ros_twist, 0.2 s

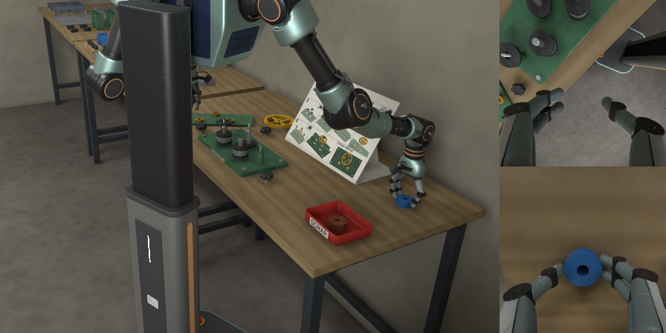R 464 -479 880, 0 0 -100, 38 92 0, 49, tips 0 -35 146, 12 31 147, -12 31 147. L 284 271 1041, 0 0 -100, -95 -33 0, 55, tips 0 37 145, 12 -35 147, -12 -36 147. Base. Camera -967 -943 1687, 71 54 -45, 61 -79 3

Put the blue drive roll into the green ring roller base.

right_twist: {linear: {x: 0.000, y: 0.000, z: 0.000}, angular: {x: 0.00, y: 0.00, z: 0.00}}
right_gripper: {position: 0.031}
right_thumb: {thumb_x: 0.000, thumb_y: 0.088, thumb_z: -0.028}
right_index: {index_x: 0.000, index_y: -0.067, index_z: -0.019}
right_middle: {middle_x: 0.000, middle_y: -0.064, middle_z: -0.017}
left_twist: {linear: {x: 0.000, y: 0.000, z: 0.000}, angular: {x: 0.00, y: 0.00, z: 0.00}}
left_gripper: {position: 0.056}
left_thumb: {thumb_x: 0.000, thumb_y: 0.000, thumb_z: 0.000}
left_index: {index_x: 0.000, index_y: 0.000, index_z: 0.000}
left_middle: {middle_x: 0.000, middle_y: 0.000, middle_z: 0.000}
cmd_vel: {linear: {x: 0.000, y: 0.000}, angular: {z: 0.00}}
